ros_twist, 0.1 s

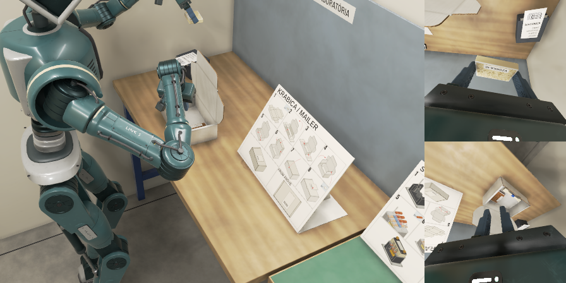R 399 -46 249, 25 35 -90, -82 58 0, 21. L 579 392 350, 47 -3 -88, 7 100 0, 79. Base. Camera 76 -1226 1136, 26 71 -65, 94 -34 1

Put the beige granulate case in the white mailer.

right_twist: {linear: {x: 0.000, y: 0.000, z: 0.000}, angular: {x: 0.00, y: 0.00, z: 0.00}}
right_gripper: {position: 0.021}
left_twist: {linear: {x: 0.000, y: 0.000, z: 0.000}, angular: {x: 0.00, y: 0.00, z: 0.00}}
left_gripper: {position: 0.075}
cmd_vel: {linear: {x: 0.033, y: -0.087}, angular: {z: 0.30}}
